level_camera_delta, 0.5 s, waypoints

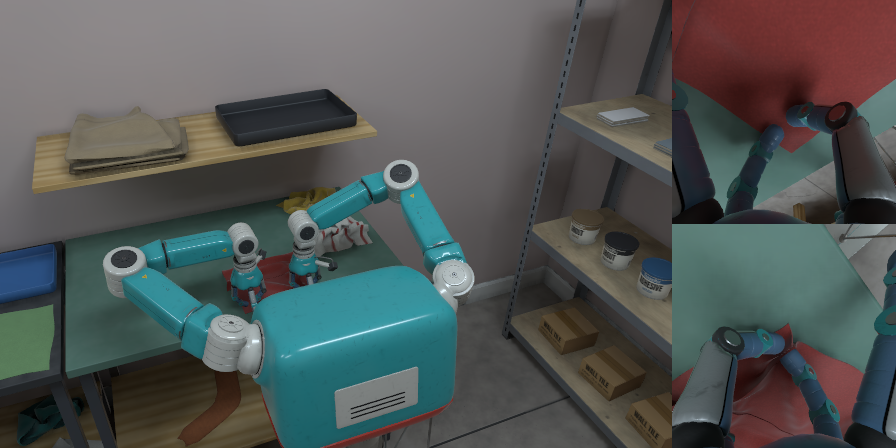R -85 1049 1253, 0 100 0, -93 0 -37, 1, tips 0 -9 119, 88 0 115, 0 5 117, -87 0 116. L -236 1048 1192, 0 100 1, 93 -1 37, 8, tips 0 12 121, 95 0 110, 0 -10 120, -94 0 110. Base. Camera 1858, 0 55 83, 100 0 0

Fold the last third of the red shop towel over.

R498502499500500500499t500510495i491500505m500488493r508500505 L501501501500500500492t500491498i494500505m500511496r505500504 B500500500
